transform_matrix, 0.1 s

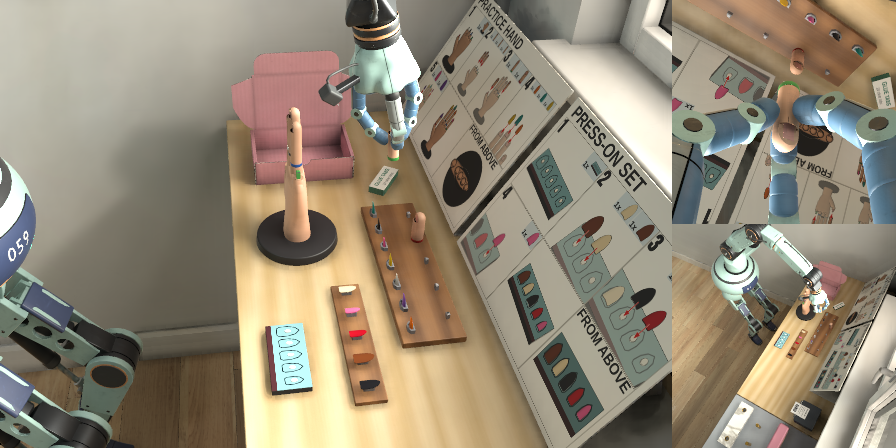R 611 55 239, 21 6 -98, -24 97 1, 10, tips 0 -12 146, 13 7 146, -11 6 146. Camera 586 -786 747, -5 78 -62, 100 8 2
matrix: -0.947 -0.245 0.208 0.611 -0.237 0.969 0.064 0.055 -0.217 0.011 -0.976 0.239; gripper: 0.010; thumb: 0.000 -0.012 0.146; index: 0.013 0.007 0.146; middle: -0.011 0.006 0.146

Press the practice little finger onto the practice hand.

matrix: -0.956 -0.244 0.164 0.576 -0.238 0.970 0.060 0.057 -0.174 0.018 -0.985 0.276; gripper: 0.000; thumb: 0.000 0.000 0.140; index: -0.002 -0.002 0.136; middle: 0.003 -0.002 0.137
